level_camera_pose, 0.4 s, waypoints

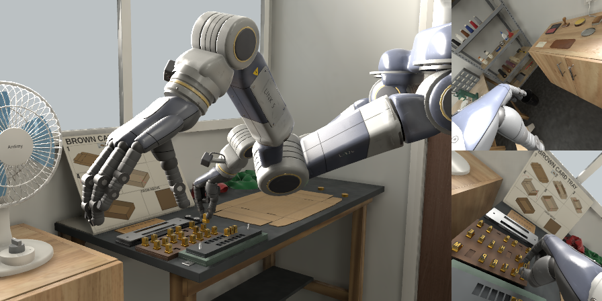R -51 329 1164, -3 100 2, -72 -4 69, 0, tips 15 35 124, 16 56 125, 7 44 66, -10 40 58, -21 40 53. L -106 143 541, 0 100 0, 85 0 52, 96, tips 15 12 123, 21 -106 124, 4 -106 125, -13 -107 122, -28 -104 102. Base. Camera 406, 0 13 99, 100 -1 0
R487582541497600502428496569000t500500500i500500500m500500500r500500500l500500500 L474536385500600500585500552096t500500500i500500500m500500500r500500500l500500500 B500500500

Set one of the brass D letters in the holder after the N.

R498583532498600502429497570000t501511496i502490496m500501497r499502498l500501499
